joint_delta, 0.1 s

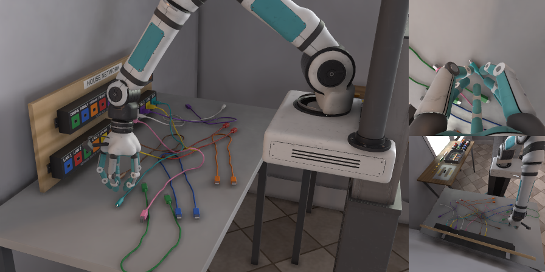R joints -15 43 105 23 31 80, 556 188 57, -1 21 -98, 8 -97 -21, 30, tips 0 -23 147, 21 -7 147, 14 19 147, -13 19 146, -22 -7 147. Torso joints 731. Base. Camera -9 1155 707, 29 -86 -41, -94 -33 3

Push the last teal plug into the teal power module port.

R496504498492498511499t500500500i500500500m500500500r500500500l500500500 B500500500
